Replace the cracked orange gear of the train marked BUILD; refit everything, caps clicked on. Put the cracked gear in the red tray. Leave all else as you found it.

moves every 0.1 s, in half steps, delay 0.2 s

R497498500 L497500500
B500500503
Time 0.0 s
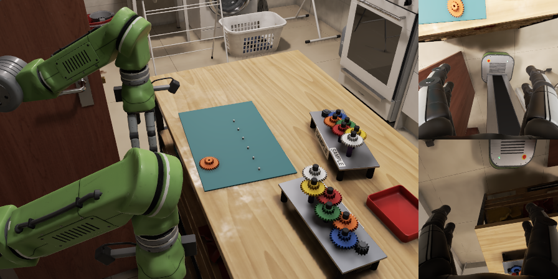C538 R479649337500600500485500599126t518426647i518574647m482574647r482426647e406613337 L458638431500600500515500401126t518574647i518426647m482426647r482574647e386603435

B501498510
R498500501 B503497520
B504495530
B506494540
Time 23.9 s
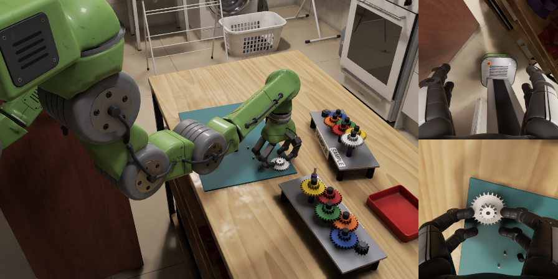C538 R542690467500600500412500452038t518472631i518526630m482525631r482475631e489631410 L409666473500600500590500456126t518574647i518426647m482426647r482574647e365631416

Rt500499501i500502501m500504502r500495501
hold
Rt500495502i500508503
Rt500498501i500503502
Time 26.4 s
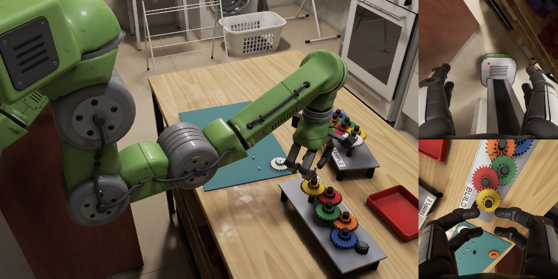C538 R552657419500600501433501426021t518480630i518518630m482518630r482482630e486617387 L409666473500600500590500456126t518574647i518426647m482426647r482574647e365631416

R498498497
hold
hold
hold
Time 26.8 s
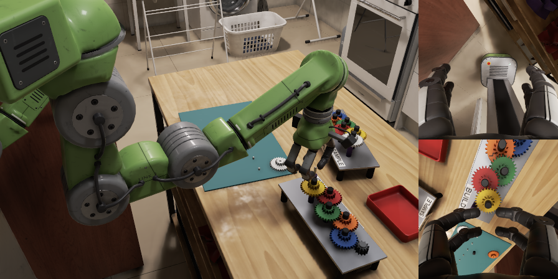C538 R552657419500600500433500426022t518481631i518519630m482519630r482481630e486617387 L409666473500600500590500456126t518574647i518426647m482426647r482574647e365631416

R496498498
hold
hold
hold
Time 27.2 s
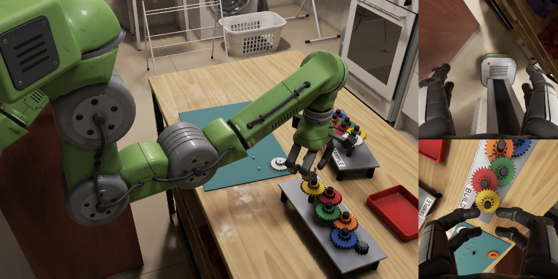C538 R552657418500600500433500426022t518481631i518519630m482519630r482481630e485617387 L409666473500600500590500456126t518574647i518426647m482426647r482574647e365631416

R499516498
R499534498
R499542498
R500536500t500503500i500497500m500498500r500502500
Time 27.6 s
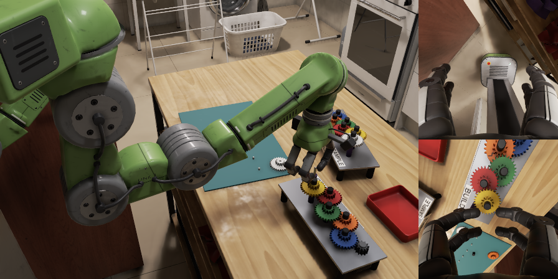C538 R552660418500600500433500426022t518481631i518519630m482519630r482481630e485620387 L409666473500600500590500456126t518574647i518426647m482426647r482574647e365631416

R499524498t500506500i500495500m500495500r500505500
R497510500
Rt500504500i500495500m500495500r500505500
R497502500t500502500i500501500m500495500r500505500
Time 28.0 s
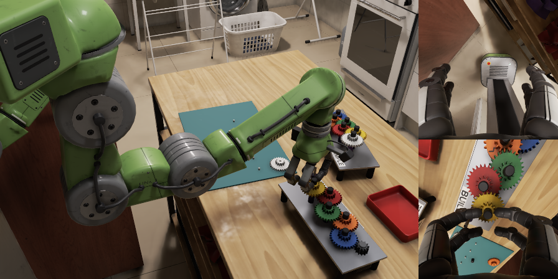C538 R552665418500600500433500426014t518486630i518516630m482516630r482485630e485623387 L409666473500600500590500456126t518574647i518426647m482426647r482574647e365631416

Rt500497500m500495500r500505500
Rm500495500r500505500
Rm500495500r500505500
Ri500501501m500495500r500505500
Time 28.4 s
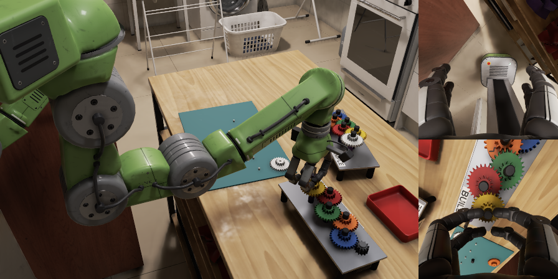C538 R552666419500600500433500426014t518485630i518515629m482510630r482490630e485623387 L409666473500600500590500456126t518574647i518426647m482426647r482574647e365631416

Rm500495500r500505500
Rt500503500i500496499m500497498r500503498
Rt500507498i500491497m500492495r500508495
Rt500510496i500487494m500488491r500512491
Rm500489493r500511493
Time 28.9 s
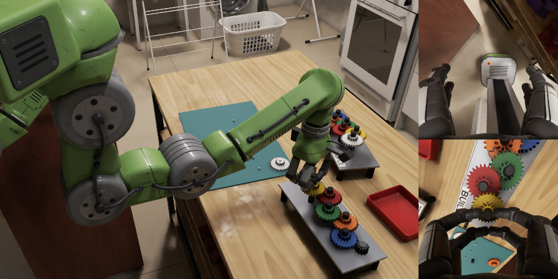C538 R552666419500600500433500426013t518485629i518514629m482506631r482494631e485623387 L409666473500600500590500456126t518574647i518426647m482426647r482574647e365631416

Rt500507497m500488493r500512493
hold
R496496498t500507497i500489495
R496492498
R497488500
R497482500
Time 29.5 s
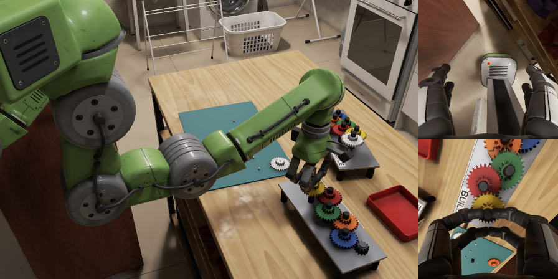C538 R552665419500600500433500426008t518488630i518512629m482506630r482494630e485623387 L409666473500600500590500456126t518574647i518426647m482426647r482574647e365631416

R496474498
R496466498t500509495i500488493m500487492r500513492
R496470498
R500472500
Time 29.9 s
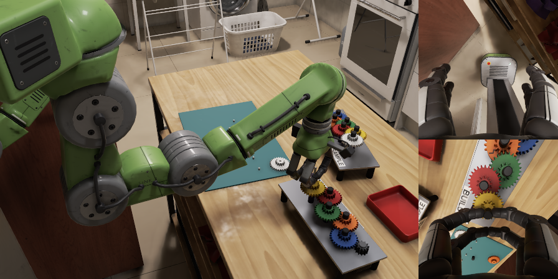C538 R552661418500600501433500426007t518488630i518512630m482506630r482494630e485621387 L409666473500600500590500456126t518574647i518426647m482426647r482574647e365631416

R499484498
hold
hold
hold
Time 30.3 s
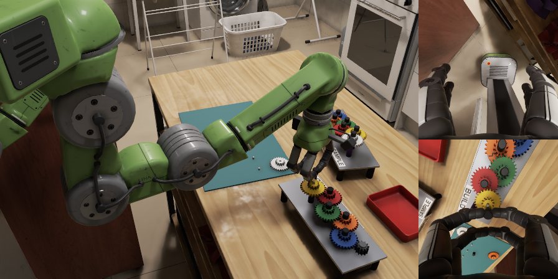C538 R552658418500600500433500426007t518489630i518512630m482506630r482494630e485618387 L409666473500600500590500456126t518574647i518426647m482426647r482574647e365631416

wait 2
R498498501
hold
R498498501
hold
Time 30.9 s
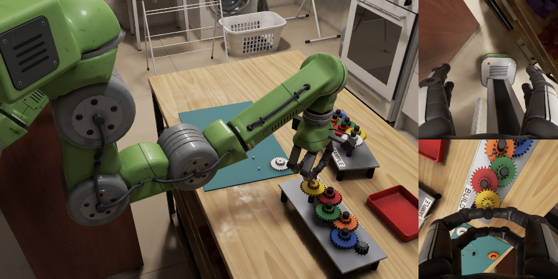C538 R552658419500600500433500426007t518489630i518512630m482506630r482494630e486618387 L409666473500600500590500456126t518574647i518426647m482426647r482574647e365631416

hold
hold
R486496514499496498500t500507497i500490495m500489494r500512494
R471494531499492498500t500506497i500491496m500490495r500510495
R453494553500488500500i500492496m500491495
